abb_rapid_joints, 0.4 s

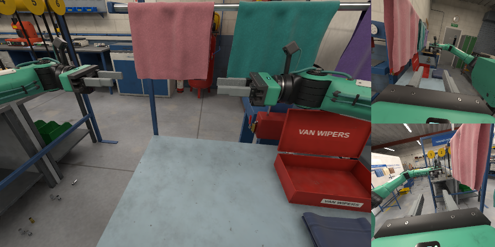R joints 112 46 -103 103 17 35 88, 571 -19 450, 0 100 0, 100 0 0, 50. L joints 123 64 -120 89 14 69 90, 591 283 448, 0 -100 1, -100 0 -1, 50. Torso joints 609. Base. Head 8 32. Camera 144 13 601, 84 12 -53, 14 -99 0
T_ROB_R: MoveAbsJ [111.9,45.8,-103.5,103.5,16.9,34.6,87.9], vmax, fine, tool0;
T_ROB_R: g_MoveTo 50.1;
T_ROB_L: MoveAbsJ [123.1,64.3,-120.5,88.7,13.9,69.4,89.7], vmax, fine, tool0;
T_ROB_L: g_MoveTo 50.4;
Set_torso [608.6];
Set_base [0.0,0.0,0.0];
Set_head [8.0,32.0];

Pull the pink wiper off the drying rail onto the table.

T_ROB_R: MoveAbsJ [111.3,44.3,-103.5,100.6,16.7,36.0,87.9], vmax, fine, tool0;
T_ROB_R: g_MoveTo 30.1;
T_ROB_L: MoveAbsJ [121.7,62.6,-120.0,86.1,14.5,70.4,89.1], vmax, fine, tool0;
T_ROB_L: g_MoveTo 34.9;
